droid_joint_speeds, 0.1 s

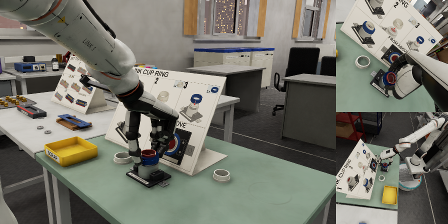R joints -23 -6 117 -42 47 37, 559 157 69, -1 -1 -100, 99 -15 0, 51, tips 22 30 177, 33 103 178, 9 103 178, -14 59 80, -31 59 73. Torso joints 296. Camera -11 -232 371, 84 48 -26, 50 -87 1

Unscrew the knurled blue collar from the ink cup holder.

[0.27, -0.07, 0.07, 1.07, -0.44, -1.52, 0.74, 0.007, 0.060, -0.011, -0.003, -0.031, -0.001, -0.003, -0.030, -0.010, 0.000, 0.000, 0.000, 0.000, 0.000, 0.000, 0.000]
